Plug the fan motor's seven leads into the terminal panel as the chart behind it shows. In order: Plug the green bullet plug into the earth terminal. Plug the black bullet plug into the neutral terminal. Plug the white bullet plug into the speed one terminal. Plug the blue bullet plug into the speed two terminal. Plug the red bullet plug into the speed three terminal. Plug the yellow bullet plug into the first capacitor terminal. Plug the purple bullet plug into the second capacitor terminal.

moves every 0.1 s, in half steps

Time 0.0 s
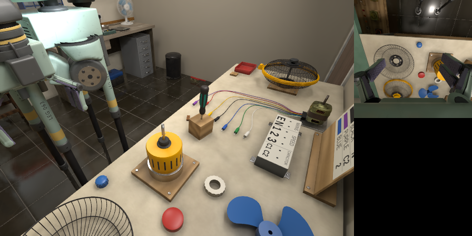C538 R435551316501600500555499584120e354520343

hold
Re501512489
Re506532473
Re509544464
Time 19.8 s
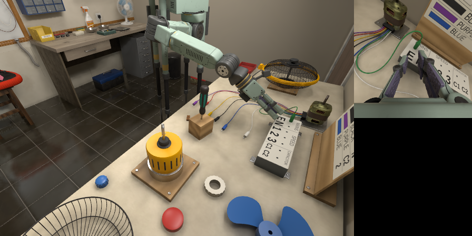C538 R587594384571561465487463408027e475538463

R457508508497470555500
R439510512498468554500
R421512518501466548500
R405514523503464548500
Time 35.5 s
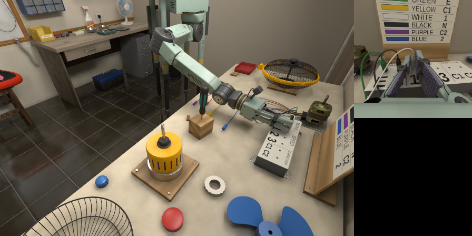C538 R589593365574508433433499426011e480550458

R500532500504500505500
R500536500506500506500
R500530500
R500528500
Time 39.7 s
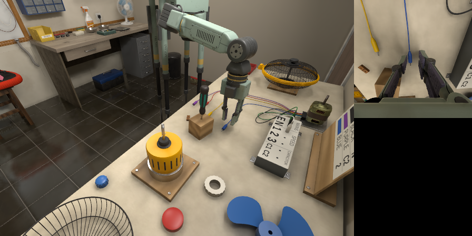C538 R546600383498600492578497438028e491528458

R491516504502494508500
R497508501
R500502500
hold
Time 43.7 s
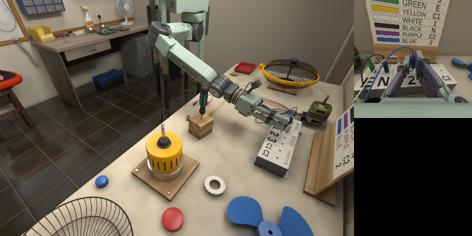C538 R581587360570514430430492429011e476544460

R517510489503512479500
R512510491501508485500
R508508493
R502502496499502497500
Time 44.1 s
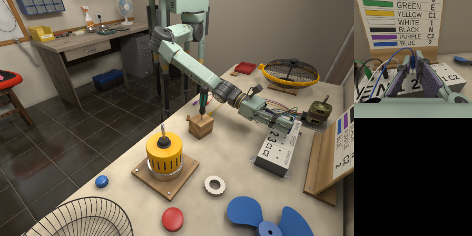C538 R584589358567508426426500432011e479549458

hold
hold
R500500500
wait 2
R500506500
R501512503
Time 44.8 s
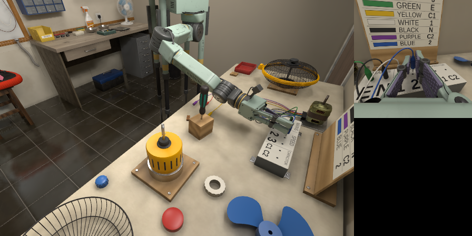C538 R584589358567508426426500433011e480549458

R501518503
R500520500501500503500
R499524497
R500528500504500502500
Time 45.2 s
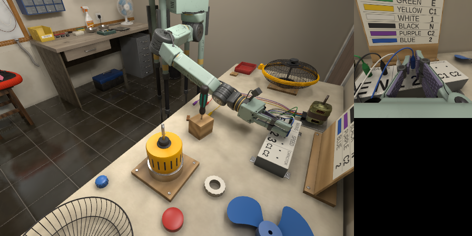C538 R584592358567508426426499433011e480552458

R500534500505500503500
R500536500506500506500
R500534500506500506500
R500528500
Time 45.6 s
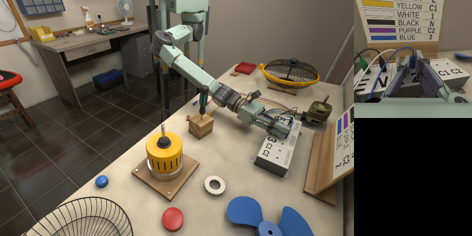C538 R584594358567508426426499433011e480553458

R500518500505500503500
R500504500503500499500
R500498500
R500496500
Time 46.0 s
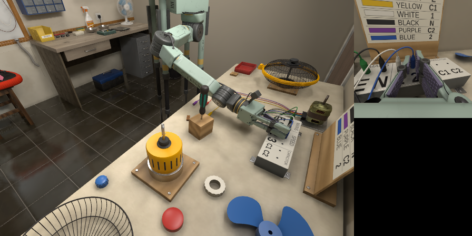C538 R584594358567508426426499433011e480553458

R500496500500500500500
hold
hold
R500496500500500500512
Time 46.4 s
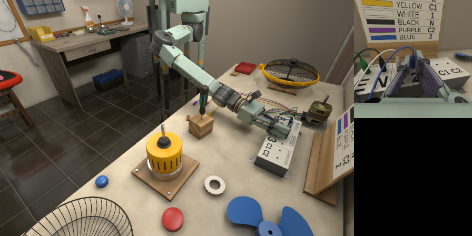C538 R584594358567509426426499433011e480553458

hold
hold
hold
hold
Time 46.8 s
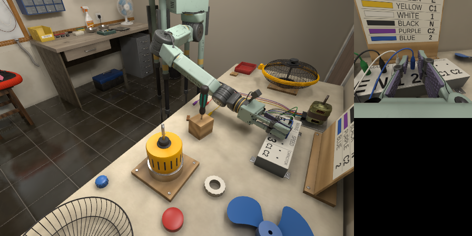C538 R584594358567509426426499433023e480552458

hold
R497500505499498502500
R480498519500496509500
R460494535498492520505
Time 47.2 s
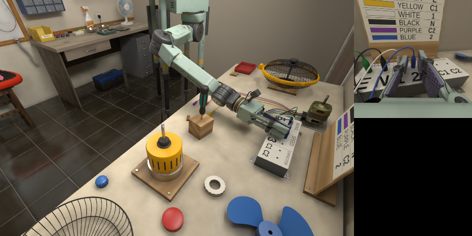C538 R583594359567509427426498432023e478551459

R445488543498484533500
R440490547498478545500
R442492543499476552500
R447492542500474555500
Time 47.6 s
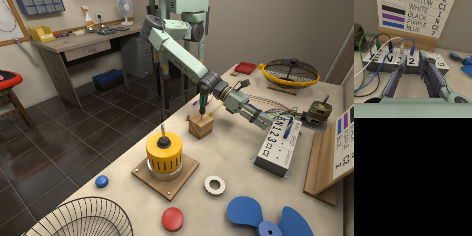C538 R571592369571529436440477424028e469537467

R452494537500474555500
R453496536500472557500
R457496536501472556500
R459496537501472556500
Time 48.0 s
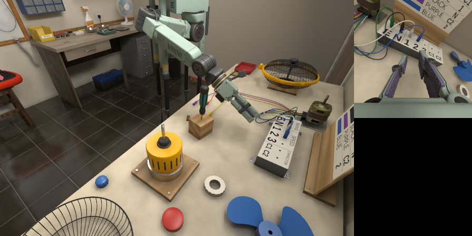C538 R561590377565556449468459415028e463531473

R456498542502470554500
R455498548502468554500e497474514
R448502558505466549500e487492516
R444506569506464547500e479504518
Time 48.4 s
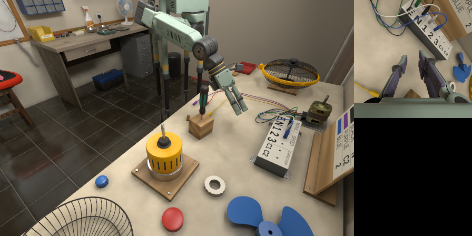C538 R552590387550578462504455411028e462525476

R437510582508462543500e471508523
R438514592509458542500e469512524
R444518593512456541500e479506518
R455522590513458543500e490510506
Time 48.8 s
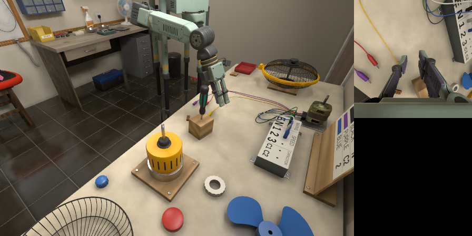C538 R539593405533592479541466415028e456527481

R467522580512460545500e507498495
R476524573512462545500e516500484
R482526566509468542500e520498481
R486528554506476535500e515506481
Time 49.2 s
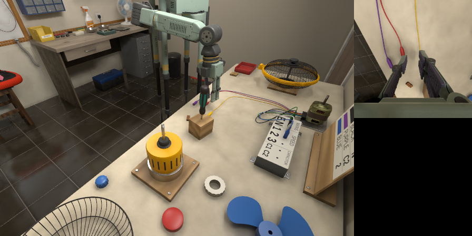C538 R534597419510599490567486427028e458527480

R491526536504484525500e512512482
R497524521505490516500e510516482
R500516509e507514488
R503506504501498503500
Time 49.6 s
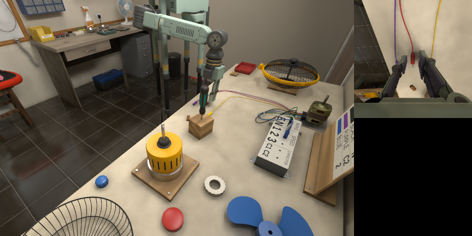C538 R533602425495600493575500434028e460530477

R500500500
hold
hold
R497510501502498501500
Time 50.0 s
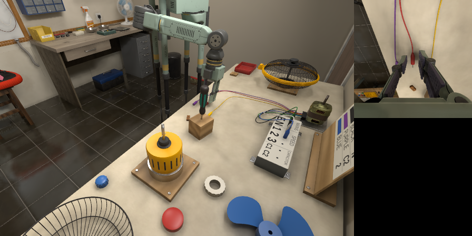C538 R533602426494600493575500434028e460530477

R497520501
R498524499501498498500
R500520500501498498472
R500514500
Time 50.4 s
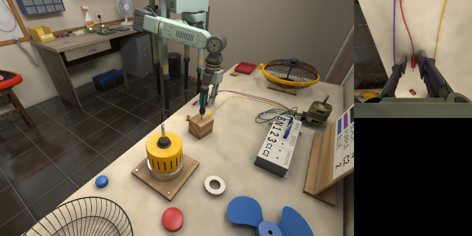C538 R532607426495600494577500436026e459532476

hold
R500504500
hold
hold
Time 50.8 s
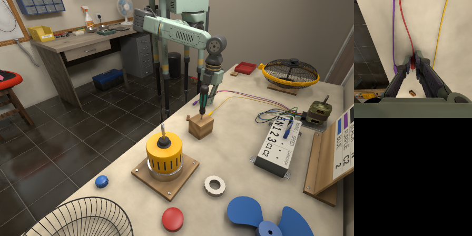C538 R532607426495600494577500436011e459532476

hold
hold
R502480492504508493500
R506458481509518484500
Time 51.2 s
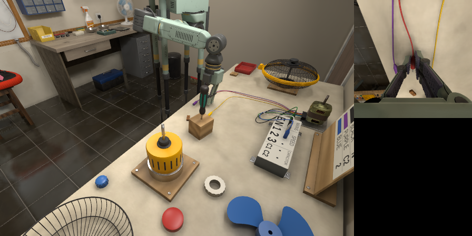C538 R533605424498600496574499433011e459533476

R512448466514528475500
R517456457516534470500
R519464453519540465500
R519470453519542462500
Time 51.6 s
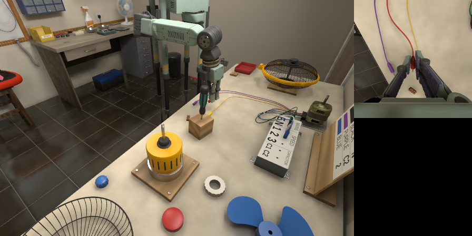C538 R536597417516599505557495418011e459536475

R519476458519542462500
R518480460519544462500
R517484461520544463500
R517484461519544465500
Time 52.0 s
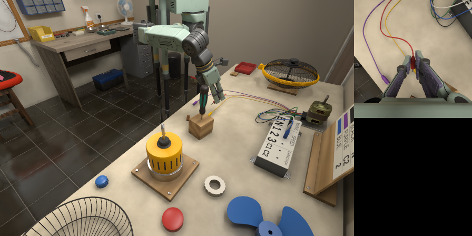C538 R540592407547588509524497403011e457545474

R516484463519546465500
R517488466519546465500
R518488464519546465500
R519488465519546465500
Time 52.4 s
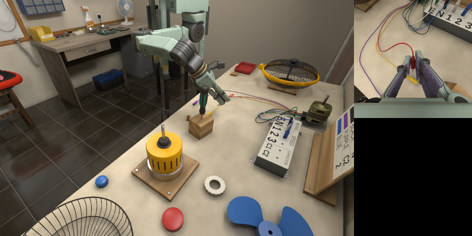C538 R543589400569572501492509401011e455553476

R520488463519548465500
R520490463518546467500
R524490461520548468500
R525490459519550469500
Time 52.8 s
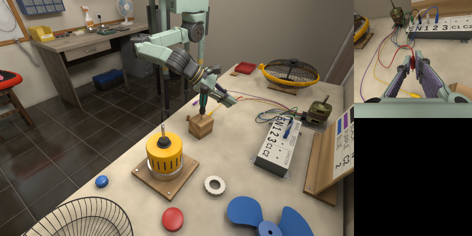C538 R548587392582556484464528411011e452561479

R529488456518550471500
R533488452516548475500e495488504
R539490446512548479500
R541490443504546484500
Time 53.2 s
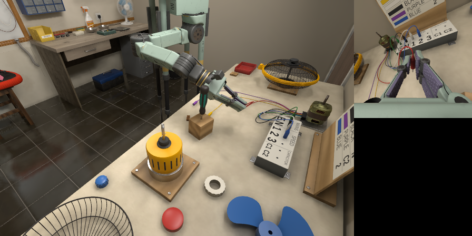C538 R555585381581544461443545431011e452559479

R543488444494540490500
R542492445486532497500
R540496449478524502500
R535498453472516505500
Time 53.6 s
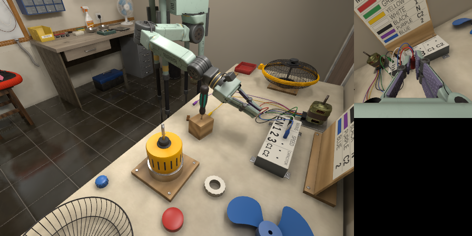C538 R563583370572537441431540440011e459545473

R532500458468512508500e576388466
R534502459464508508500e591392463
R532502454458506509500e587438461
R539510451456502510500e566506459
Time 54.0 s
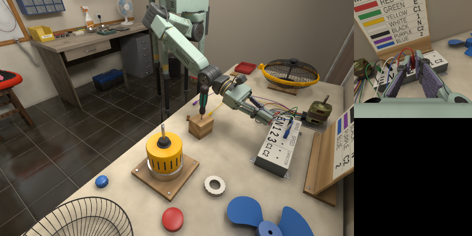C538 R570584361567523430426520436011e474528466

R539516446457502508500e546554457
R540520451462500507500
R533522461472498505500
R526520473484498505500
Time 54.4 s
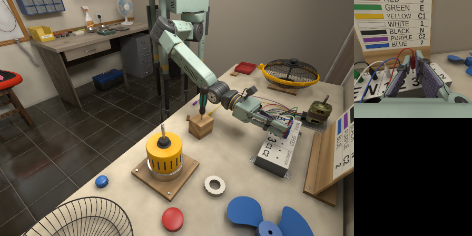C538 R577588352567509426426502433011e482540458

R512512486492500502500
hold
hold
hold
hold
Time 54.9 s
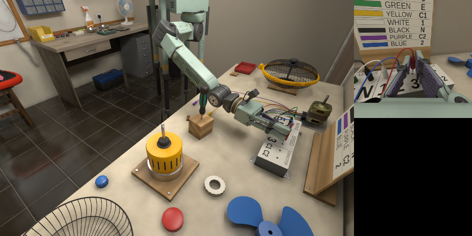C538 R578589351567507426426500433011e484543457

R503506499499500502500
R503510499498500504500
R502516501
R500518500
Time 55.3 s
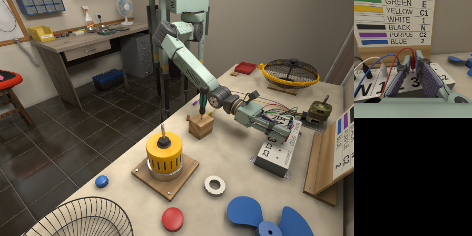C538 R579591351567508426426498433011e485543457

R500524500502500501500
R500530500504500502500
R500534500504500505500
R500536500506500506500
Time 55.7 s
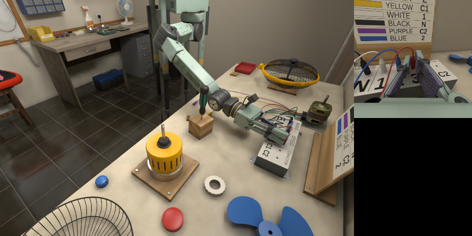C538 R579594351567508426426498433011e485546456

R500534500
R500528500
R500518500504500502500e505494498
R500506500502500501500
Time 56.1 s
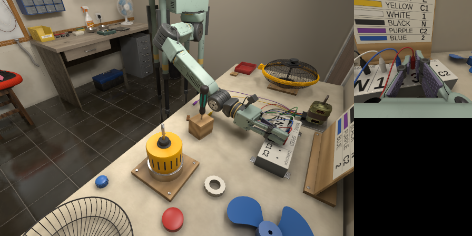C538 R579594351567507426426498433011e485546456

R500502500502500501500
R500498500
hold
R500498500500500500500
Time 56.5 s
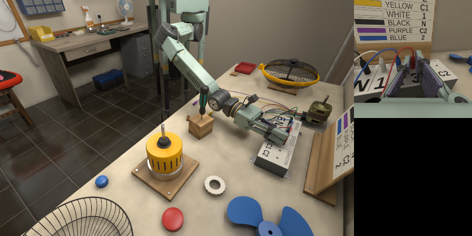C538 R579594351567508426426498433011e485545456

hold
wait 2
R500498500500500500512
hold
hold
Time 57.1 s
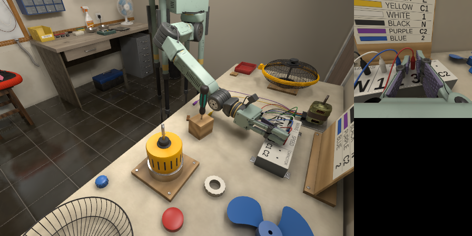C538 R579593351567508426426498433018e485545456

hold
hold
hold
R496500503
R480498516502500508500
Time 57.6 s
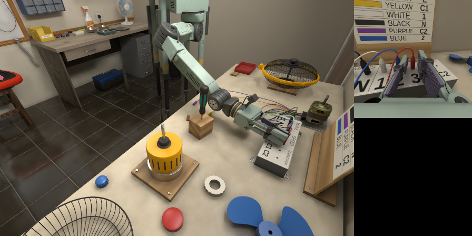C538 R579594351567508426426498433023e485545456

R460496528506498519505
R447496530508498534500e467430530
R446500527511496547500e475424532
R451502523511492554500e491422529
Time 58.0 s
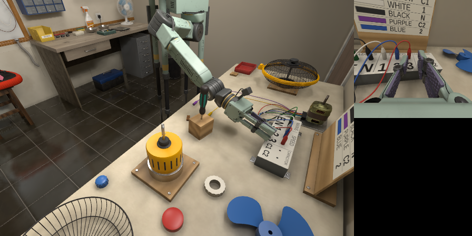C538 R569593357564526428428486432023e480532462

R456502522512488557500
R460506523509484558500
R459506525508480557500
R459506530505476553500e474492518
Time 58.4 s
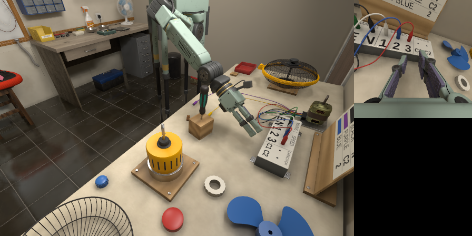C538 R561594362555555437446465423028e480520466

R458506534502472551500e461512517
R462508541499468547500e451534514
R462508541496464545500e453534515
R462506543496460544500e458532514
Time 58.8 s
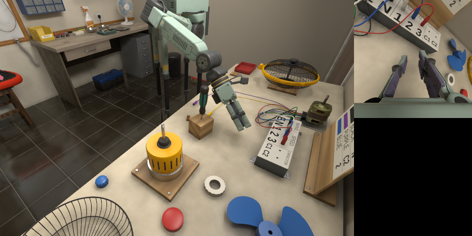C538 R552595370545572447479451415028e471524470

R467506548499458543500e469524510
R469506549502458542500
R469508549506458542500e491508504
R472506551509458542500e498506499
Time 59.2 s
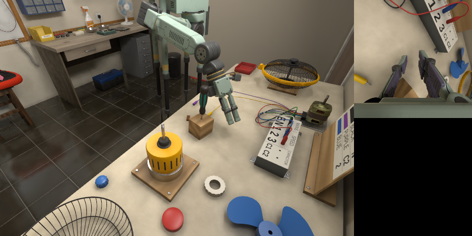C538 R545596380535585460520451415028e466527472

R474506552512458541500e506498497
R475506554514458542500e509504491
R475508557516460541500e513502489
R474510559519460540500e516498488
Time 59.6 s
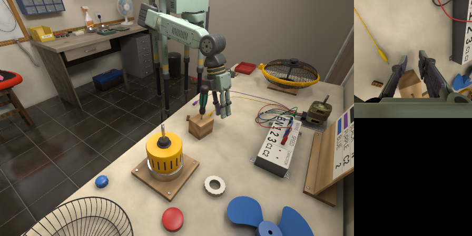C538 R540597389521594474552466421028e467527471

R476510560520462538500e516502488
R479514559518466533500e512504491
R482518554515474527500e510498494
R489518537511482517500
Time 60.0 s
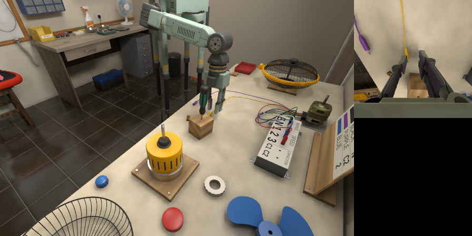C538 R534600402500599489577493437028e469527470

R494518524509488512500
hold
R501504503
hold
hold
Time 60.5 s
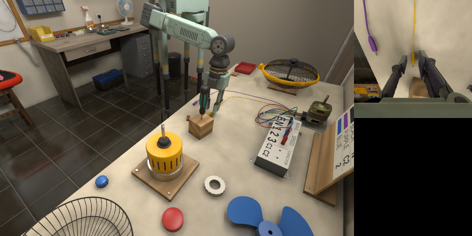C538 R534602405495600493581500441028e470527469

hold
R500512500
R500522500500498500500
R500526500
R498520499499500502472
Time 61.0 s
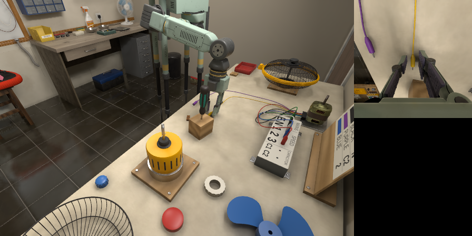C538 R534606405495600493581500441028e470529469

R500512500
R500506500
hold
hold
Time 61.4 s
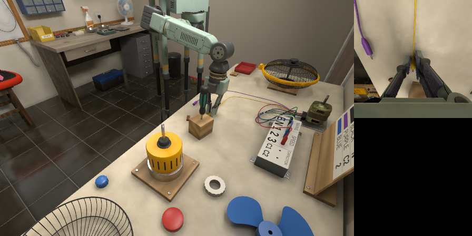C538 R534607405494600493581500441012e470529468

hold
hold
hold
R502484496501508489500
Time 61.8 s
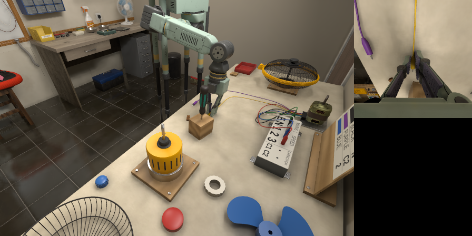C538 R533607405494600493581500441011e470529468

R505466491504516480500
R509458484506526469500
R513462480509532464500
R514472478509536459500
